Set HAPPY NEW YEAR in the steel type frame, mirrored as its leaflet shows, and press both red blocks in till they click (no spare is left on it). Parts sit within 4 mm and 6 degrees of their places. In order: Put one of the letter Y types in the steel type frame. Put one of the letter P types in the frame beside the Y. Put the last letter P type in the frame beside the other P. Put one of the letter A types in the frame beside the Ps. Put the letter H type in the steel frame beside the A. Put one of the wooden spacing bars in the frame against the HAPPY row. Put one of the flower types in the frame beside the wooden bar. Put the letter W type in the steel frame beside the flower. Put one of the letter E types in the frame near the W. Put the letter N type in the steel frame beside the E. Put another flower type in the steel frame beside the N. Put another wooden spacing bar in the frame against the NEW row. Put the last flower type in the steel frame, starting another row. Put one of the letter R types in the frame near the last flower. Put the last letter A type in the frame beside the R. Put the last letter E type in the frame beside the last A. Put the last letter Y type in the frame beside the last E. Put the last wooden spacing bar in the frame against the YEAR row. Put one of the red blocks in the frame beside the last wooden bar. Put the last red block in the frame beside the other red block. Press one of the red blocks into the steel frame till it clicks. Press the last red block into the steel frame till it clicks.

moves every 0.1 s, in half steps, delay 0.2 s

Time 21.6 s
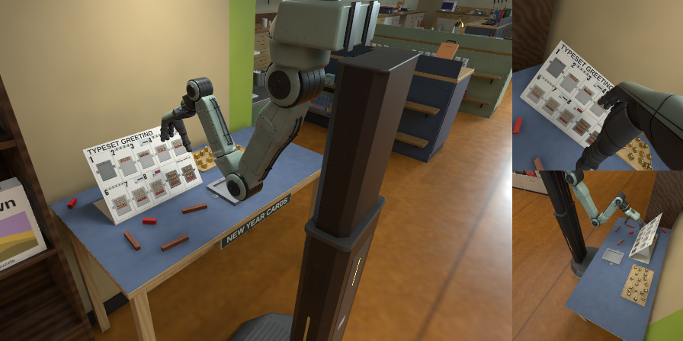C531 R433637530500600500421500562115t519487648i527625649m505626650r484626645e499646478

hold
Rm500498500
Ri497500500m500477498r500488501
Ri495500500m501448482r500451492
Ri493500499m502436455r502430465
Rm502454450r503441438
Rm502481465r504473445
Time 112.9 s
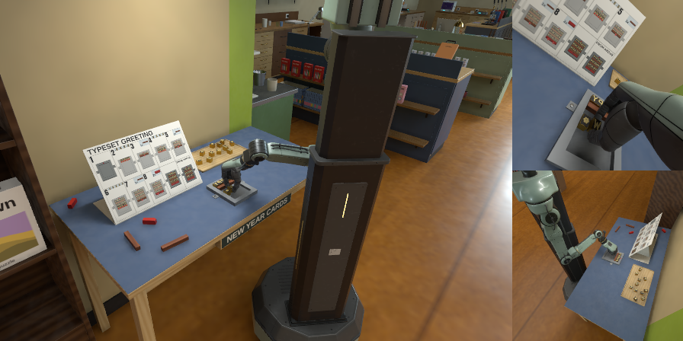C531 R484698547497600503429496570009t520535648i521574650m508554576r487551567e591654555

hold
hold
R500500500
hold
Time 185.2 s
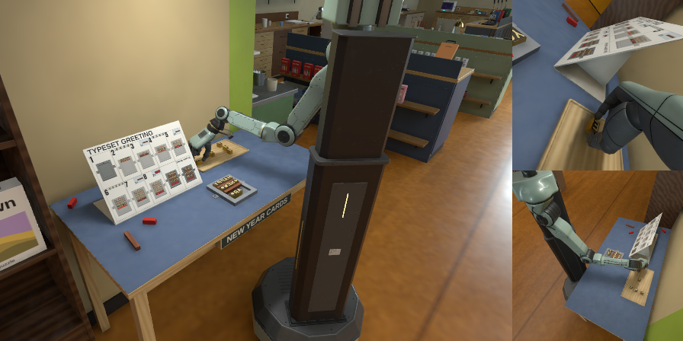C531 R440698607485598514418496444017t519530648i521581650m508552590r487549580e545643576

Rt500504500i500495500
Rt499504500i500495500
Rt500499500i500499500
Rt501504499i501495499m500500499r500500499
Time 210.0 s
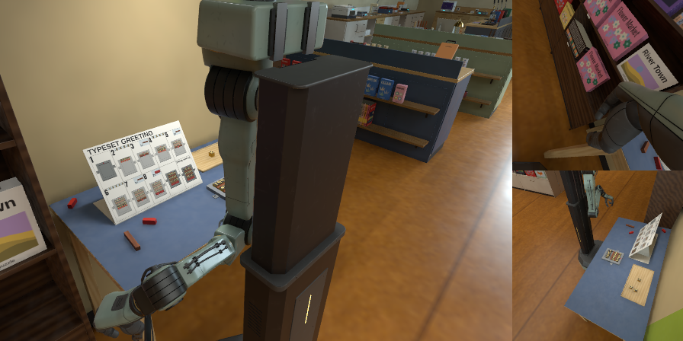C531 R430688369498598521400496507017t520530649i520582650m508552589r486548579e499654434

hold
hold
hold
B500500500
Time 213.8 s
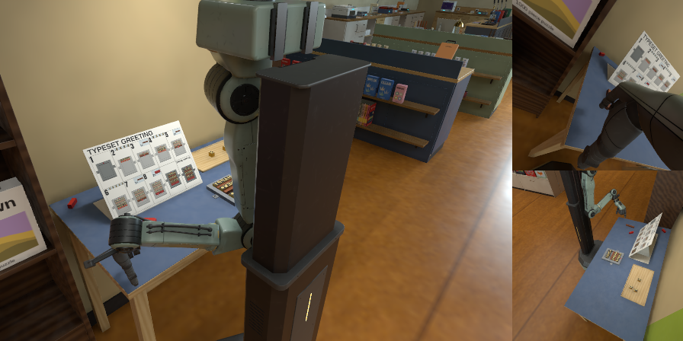C531 R413690430507600505448499585075t519492649i519620650m508552589r486548579e508653429

R475500586500492507500
R477502583498490506500
R477504583499488504500
R477506583501484506500
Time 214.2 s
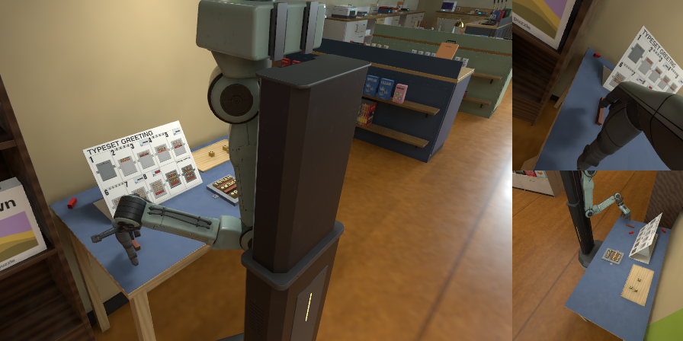C531 R407690449503600502445500583075t519492649i519620650m508552589r486548579e509653424

R478510578500482507500
R483520558499486504500
R488526537501492503500
R494518517
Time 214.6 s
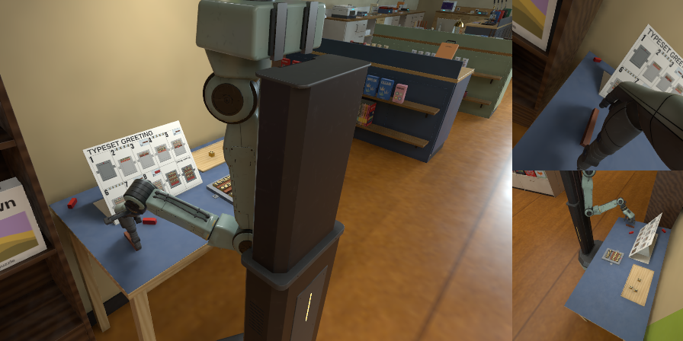C531 R402693465500600500436500576075t519492649i519620650m508552589r486548579e506653421

R499506504503498502500
hold
R500500500
hold
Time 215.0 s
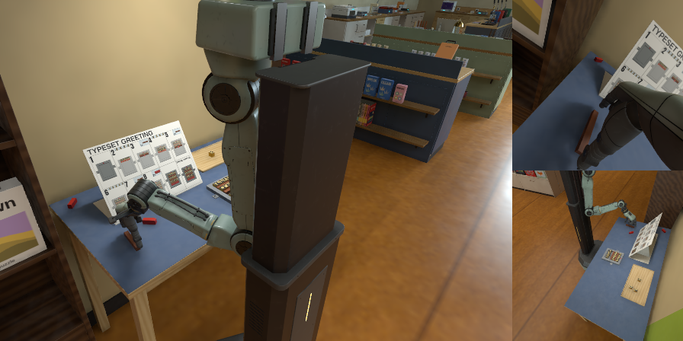C531 R402695467499600501434499575075t519492649i519620650m508552589r486548579e506653420

hold
hold
R497500501
hold
hold
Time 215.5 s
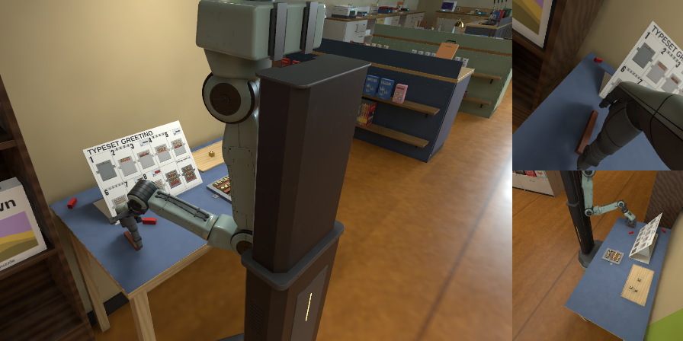C531 R401695467499600501434498575075t519492649i519620650m508552589r486548579e506653420

hold
R499514497
R499526497
R501524498
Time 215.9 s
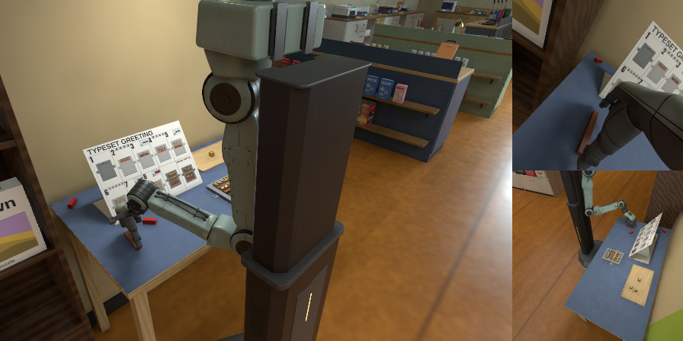C531 R401696467499600501434498575075t519492649i519620650m508552589r486548579e506653420

R500516500
R500510500
hold
hold
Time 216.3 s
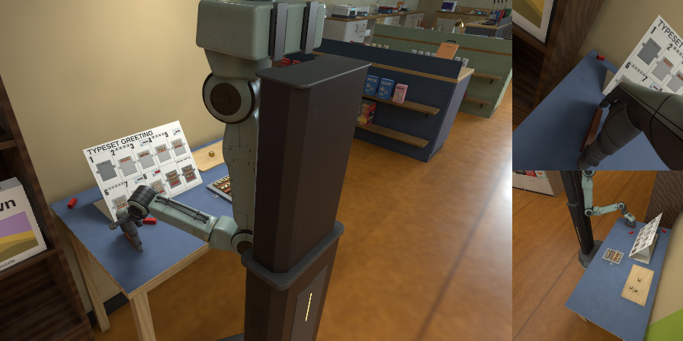C531 R401700467499600501434498575075t519492649i519620650m508552589r486548579e506653420

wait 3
R501500498t500504500i500497500
hold
Ri500497500
Rt500503500i500496500
Rt500503500
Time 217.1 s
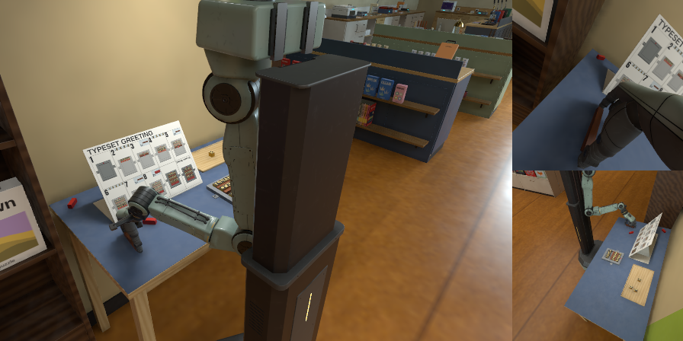C531 R401701466499600501434498575069t519496649i519617650m508552589r486548579e507653420

Rt500499500i500501500
Rt500504501i500496501m500500499
Rt500510502i500490502m500500496r500500497
R500496500t501515502i501485502r500500496
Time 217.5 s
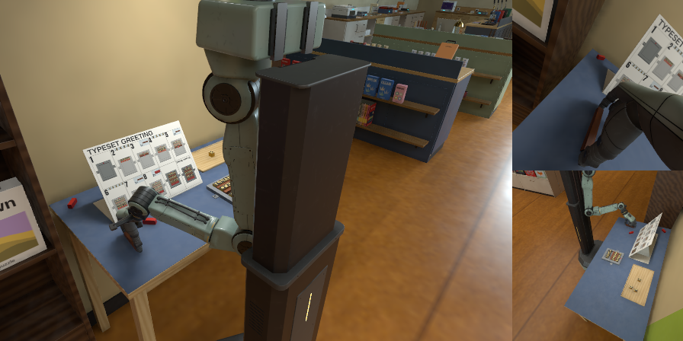C531 R401701466499600501434498575068t519496649i519616650m508552589r486548579e507653420

R500484500m500500496
R500468500t500513501m500500496r500500497
R502456501498502499500m500500496r500500497
R508452505498506499500m500500496r500501497
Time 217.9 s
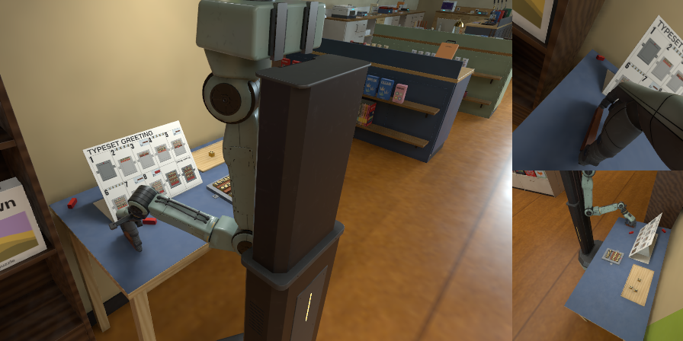C531 R401698467499600501434498575065t520498650i520613651m508552584r486548575e506653420

R524466518500516500500m500500496r500501497
R543486533500528500500
R569498552500544500500m500501497r500501497
R586500566500558500500
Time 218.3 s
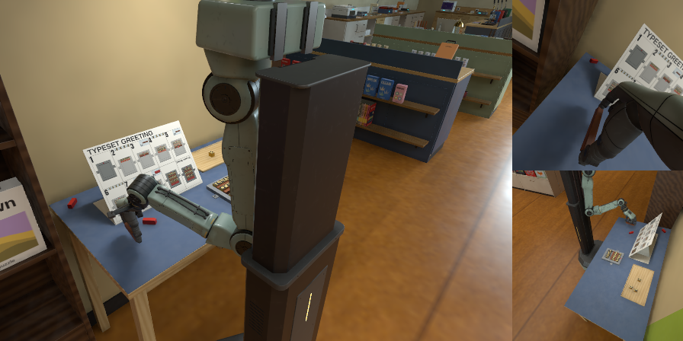C531 R405690469499600501441499581065t519498649i520613651m508552579r486549571e507653420

R597500575501564498500
R602500578501564498500i500487501m500501499r500501498
R602500578501562498500
R602500578502558497500
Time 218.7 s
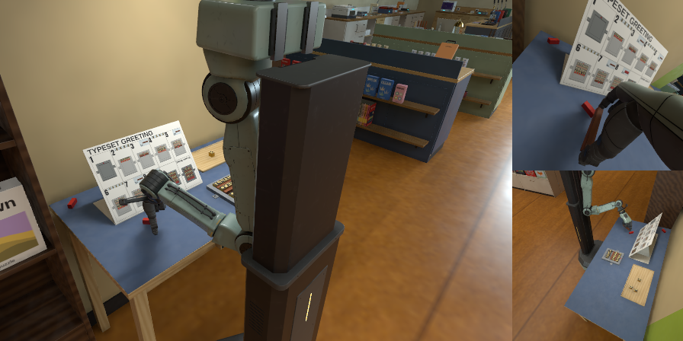C531 R424690484499600500481499598066t519498649i520613651m508553577r486550569e510653415

R604500579502554497500
R604502579502550497500
R600502577502544497500
R599500576502540497500
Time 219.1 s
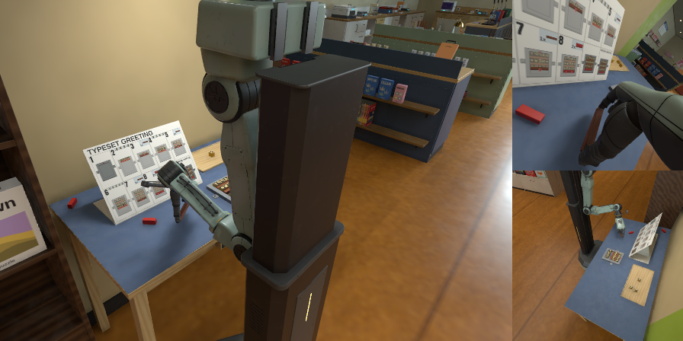C531 R447690501499600500523500597066t519498649i519613651m508554576r486551567e505653413

R599498576502534497500
R599500576501530496500
R600500577502528497500
R602500578502526497500
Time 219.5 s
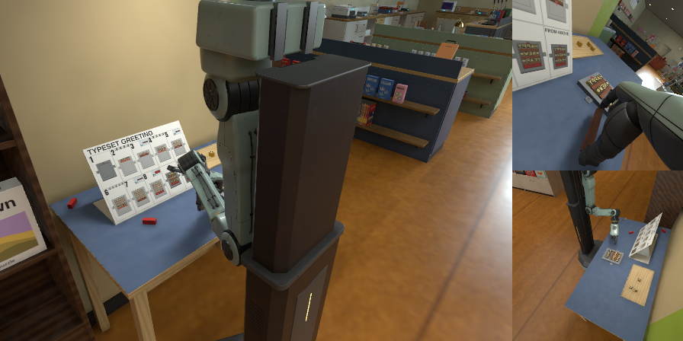C531 R469690518499600500550500587066t519498649i519613651m508554576r486551567e497654417

R595500571502522497500
R581500562502516497500
R557508544502512497500
R535514527502508497500
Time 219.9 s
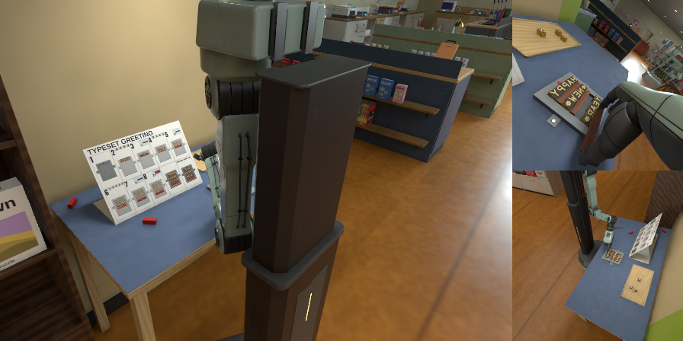C531 R490690534500600500564500576066t519498649i519613651m508554576r486551567e493654428

R517512514
hold
hold
hold
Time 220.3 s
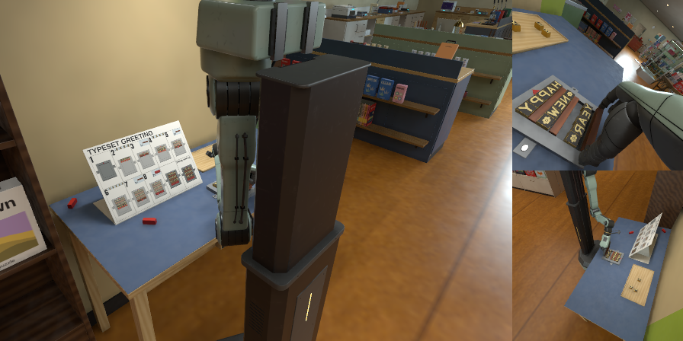C531 R497692539501600500568499573066t519498649i519613651m508554576r486551567e493654431

R502508504498500503500
R504514505496500507500
R501512506495500504500
R496506507496500502500
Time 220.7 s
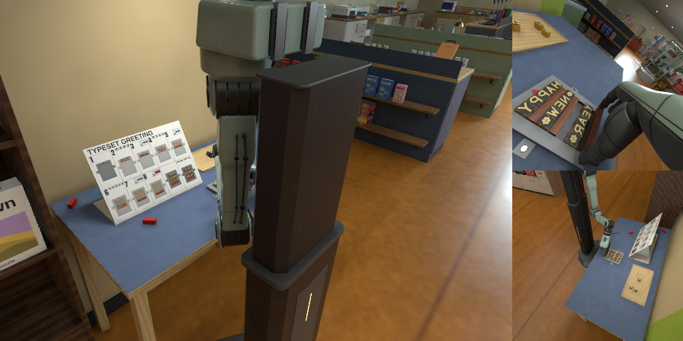C531 R498693540499600499568501573066t519498649i519613651m508554576r486551567e493654431

R492502509
R489502510
R491504506
R496506502
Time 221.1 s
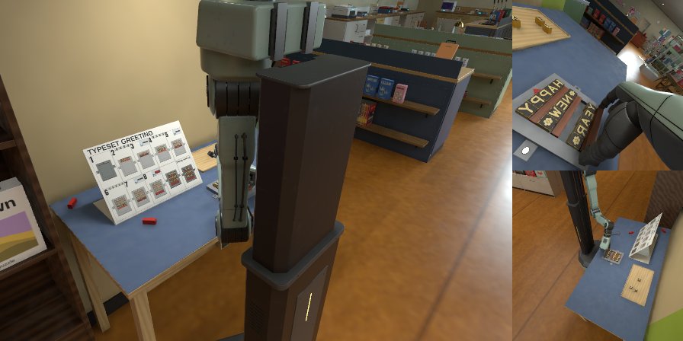C531 R497695541498600497568504573066t519498649i519613650m508554576r486551567e492654434

R499504502
R499504502
R501502503
R502502504
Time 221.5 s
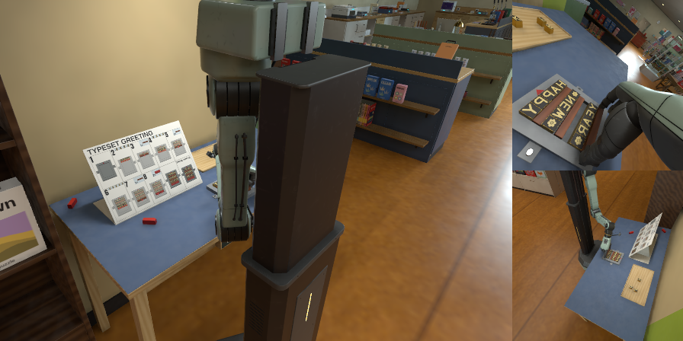C531 R496696542498600497568504573066t519498649i519613650m508554576r486551567e492654434

R502500504
R501500503
R499502502504500498500t502514501r500501500
R494502501508500495500
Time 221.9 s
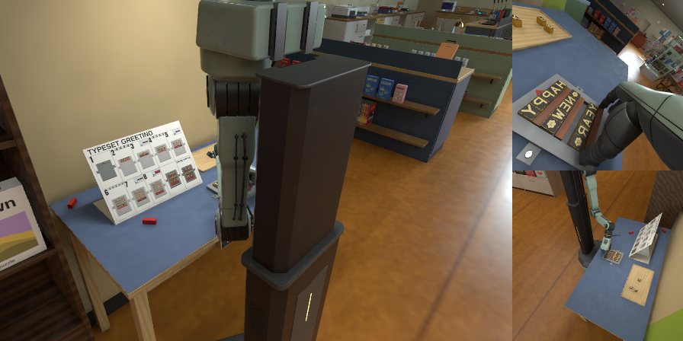C531 R496696542498600497568504573066t519498649i519613651m508554576r486551567e492654435

R490502505506500494500
R489502510
R486502510
R486502510
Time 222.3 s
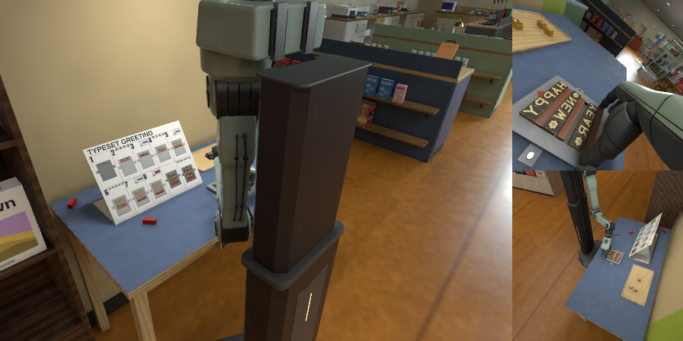C531 R495697543501600501568499573066t519498649i519613650m508554576r486552567e492654434

R491500506
hold
R500500500
R501500498
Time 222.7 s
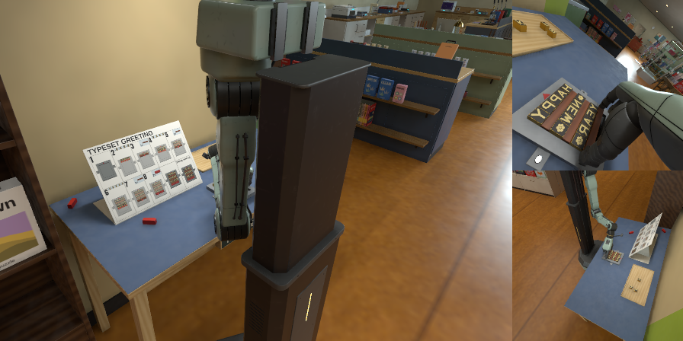C531 R493697545501600501568499573066t519498649i519613650m508554576r486552567e491654436

hold
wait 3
R503500499
hold
hold
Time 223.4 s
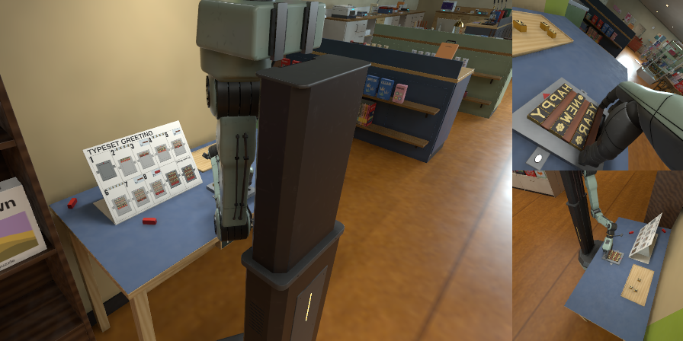C531 R493697544501600501568499573066t520498649i519613650m508554576r486552567e492654435

hold
Rt500507501i500494501
R500502500t499500500i500499500
Rt500499500i500501500
hold
Rt500499500i500501500
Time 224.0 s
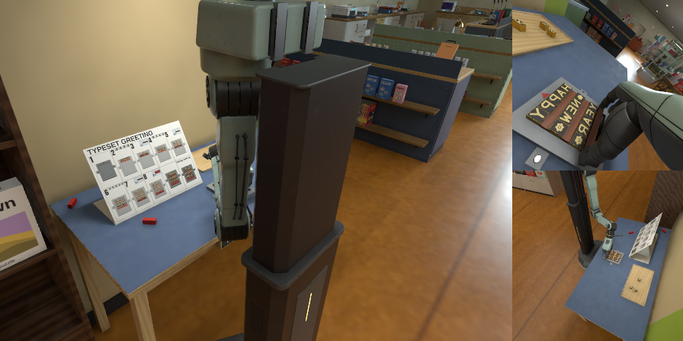C531 R493697544501600501568499573068t520497649i519614650m508554576r486552567e492654435

R500498500
R500490500t500497500i500503500
R500482500t500498500i500502500
R500478500i500502500m500499505r500498504
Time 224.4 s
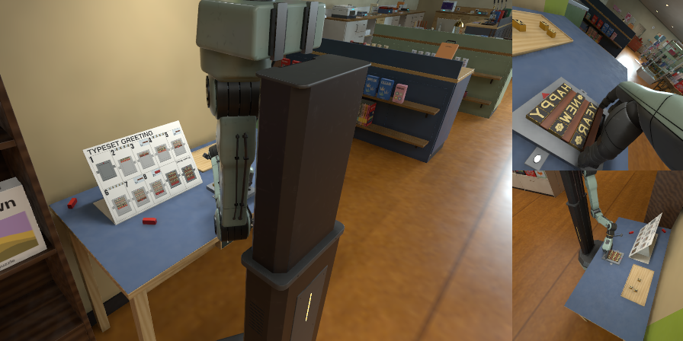C531 R493696544501600501568499573071t520495649i519616650m508554576r486552567e492654435

R500480500i500501500m500500507r500499506
R500488500t500499500m500500507r500499506
Ri501501500m500500507r500499507
Rm500499506
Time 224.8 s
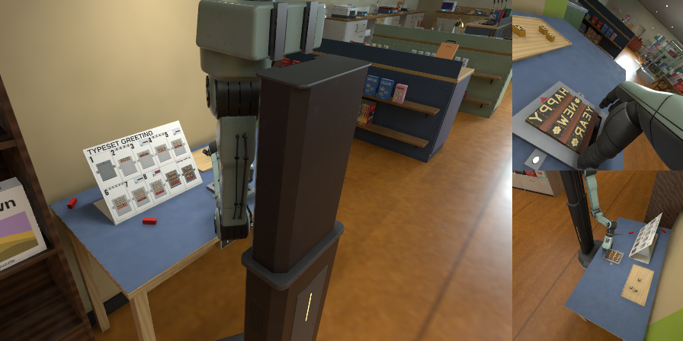C531 R493692544501600501568499573074t520493649i519619650m508554583r486550573e491653436

Rr500498505
R498498499t500502500i500499500m500499503
R488490492501494498500t500505500i500495500
R474484481499484497500t500508500i500492500
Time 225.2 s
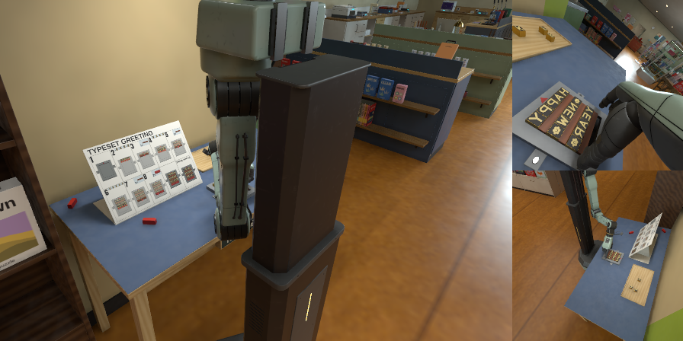C531 R493692544501600501568499573074t520493649i520619650m508552589r486548579e491653436

R449488465497472493500t500510500i500491500
R425496446495460490500t500511500i500490500
R406500432494448487500t500511500i500490500
R394500424495440485500t500511500i500489500
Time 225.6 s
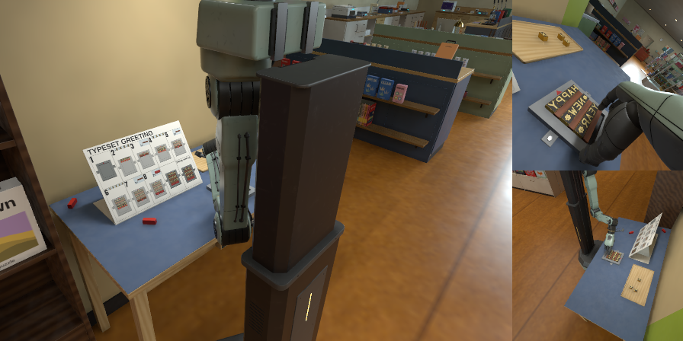C531 R483690537506600500551497586056t520504649i520608650m508552590r486548580e492654429

R391502422497440486500t500510500i500490500
R394502421497440486500t500509500i500489500
R397502424499442487500t500509500i500489500
R399502425500442488500t500509500i500489500
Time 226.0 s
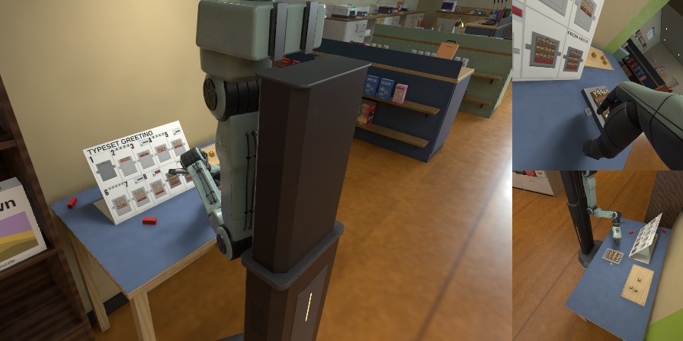C531 R460690520519598504508495600037t520517649i520594650m508552590r486548580e498654418

R399502425503444488500t499510500i500489500
R399502425505444489500t500510500i500494500
R400502423505442489500t500509500i500494500
R398502422507442490500t501503499i501494499m500500499r500501499
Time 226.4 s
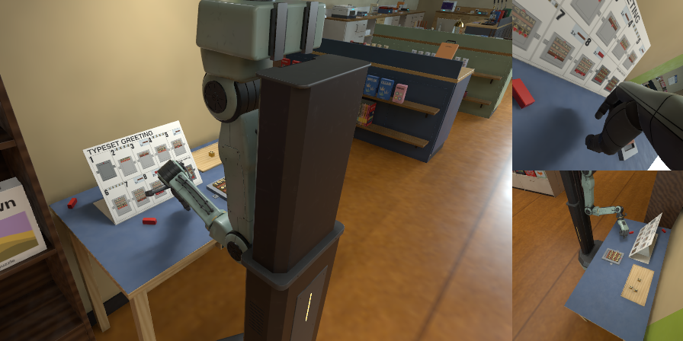C531 R438690504526595517465493593019t519529649i520581650m508552590r486548580e504653416

R396504421508442491500t500500499i500497500r500501500
R394504417510440492500t500499500i500499500
R393502416510438492500t500505499i501495499r500500499
R394502417510438495500t500499501i500501500m499500501r500499500
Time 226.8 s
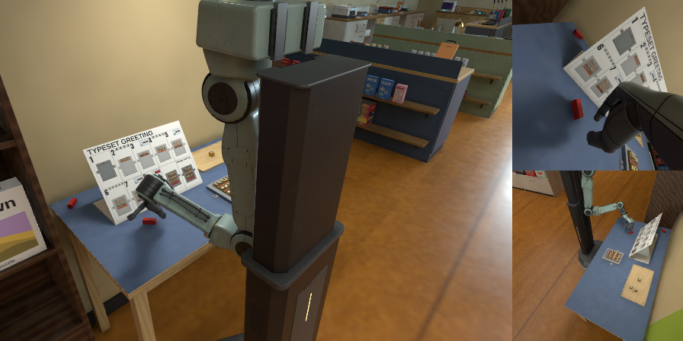C531 R415690487523591536427491568013t520532648i520577650m508552589r486549579e506653420

R392502425511438498500t500502500i500501500
R388504441511442498500r500500501
R387506465510452499500
R391506498506464502500
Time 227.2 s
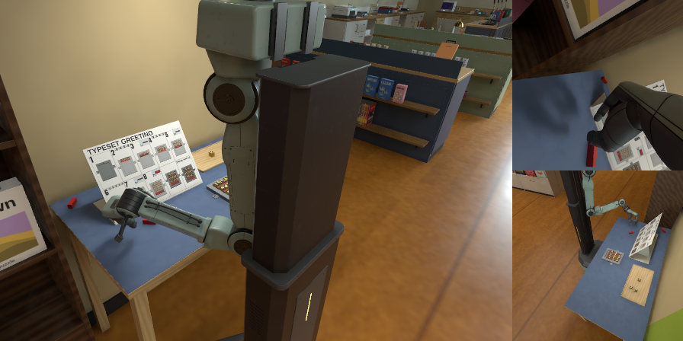C531 R390690472507585552405491528011t520534649i521577650m508552590r486548579e500654423

R402504529503476502500
R416504553
R424504565
R428504570
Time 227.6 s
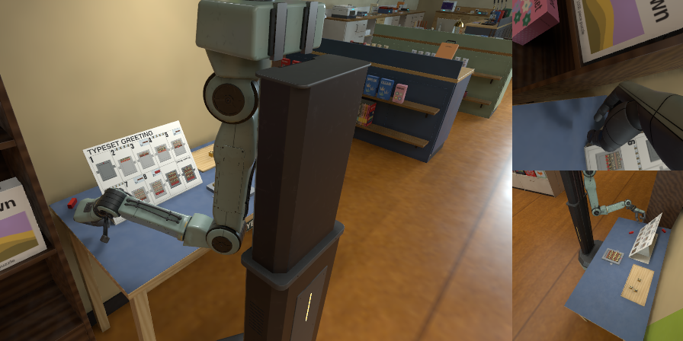C531 R368691476498583556401491510010t520535648i521577650m507552590r486548580e484654427

R428504570
R428504570
R429504568
R428504570
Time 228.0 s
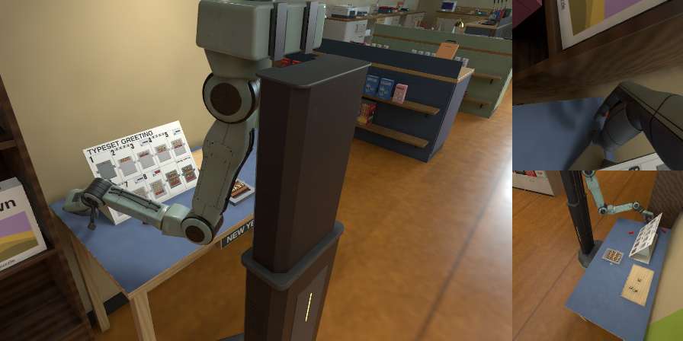C531 R353692491497583555401490510010t520535648i521577650m507552590r486548580e466650433

R430504571
R430504571
R433504566
R440502559
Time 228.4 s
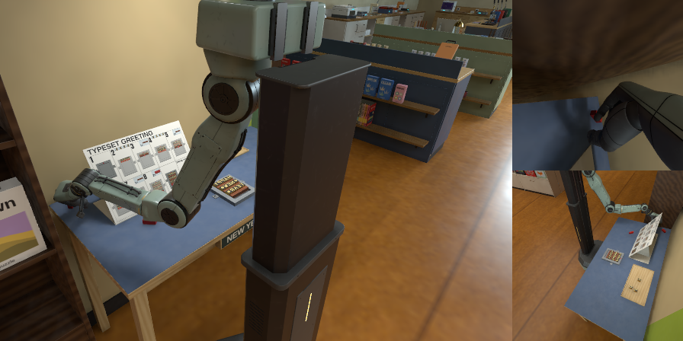C531 R337694506498583555401490510010t520535648i521577650m507552590r486548580e448642443

R453502546
R469500533
R484500518
R495498508
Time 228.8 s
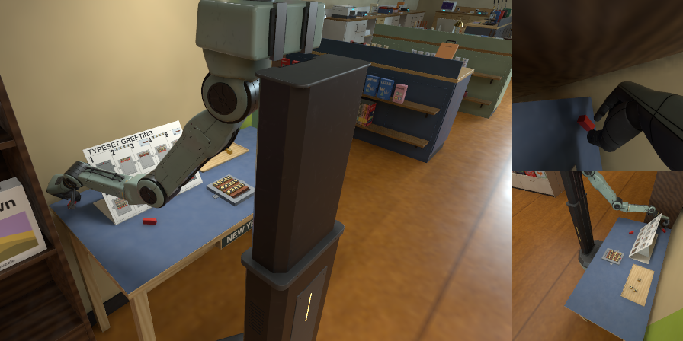C531 R326695516497583555401490510010t520535648i521577650m507552590r486548580e436632451

hold
hold
hold
R499506497
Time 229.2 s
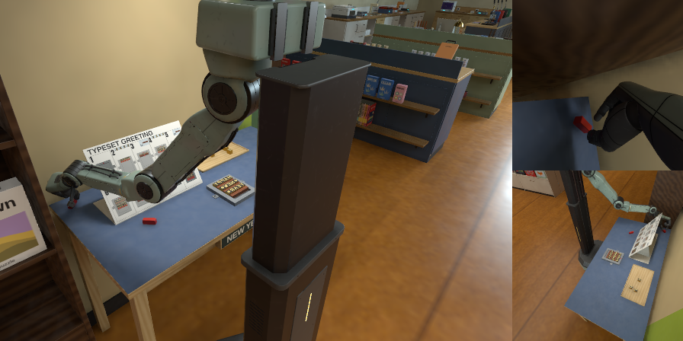C531 R326694517497583555401490510010t520535648i521577650m507552590r486548580e435631452

R497510493
R499514494500498500500
R499518497
R500520500
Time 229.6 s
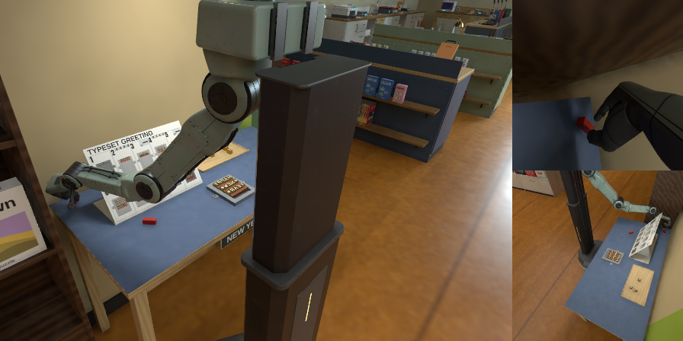C531 R325696517496583555401490509010t520535648i521577650m507552590r486548580e434631451

R500516500
R500510500
hold
hold
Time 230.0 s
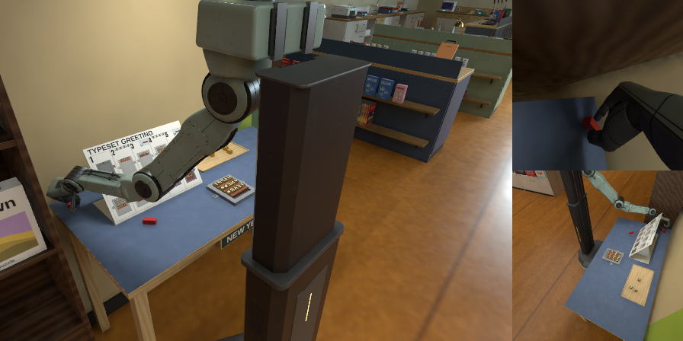C531 R325700516496583555401490509010t520535648i521577650m507552590r486548580e434630452

hold
R502500501t500503500i500497500
Rt499504500i500496500
Rt499504500i500495500
Rt500504500i501495500
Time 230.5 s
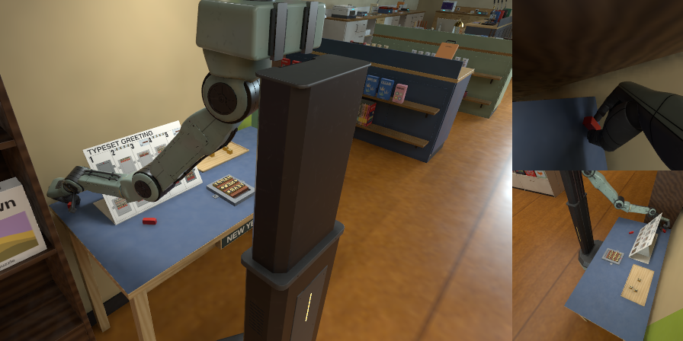C531 R325700517496583555401490509007t520537648i521575650m507552590r486548580e434630452

Rt500504500i500495500
Rt501500500i500499500
Rt501505499i501494498m500500498r500500499
Rt501510497i502489496m501499496r500500496
